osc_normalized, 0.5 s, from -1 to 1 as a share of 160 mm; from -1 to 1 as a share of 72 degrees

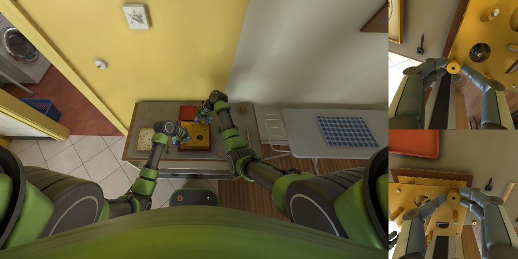R 574 -59 119, 0 -2 -100, 16 -99 2, 24, tips 0 -22 145, 12 20 146, -12 19 146. L 435 76 116, -1 1 -100, 25 -97 -2, 28, tips 0 24 146, 12 -21 147, -12 -21 147. Base. Head 0 63. Camera 97 0 953, 45 0 -89, 0 -100 0

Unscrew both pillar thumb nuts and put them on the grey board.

[0.004, 0.000, 0.002, -0.002, 0.002, -0.442, 0.95, 0.000, 0.024, 0.001, 0.000, -0.028, -0.001, 0.000, -0.036, -0.005, -0.003, -0.003, 0.001, -0.001, 0.005, -0.450, 0.95, 0.000, -0.034, -0.005, 0.000, 0.041, -0.006, 0.000, 0.054, -0.005, 0.000, 0.000, 0.000, 0.000, 0.000]
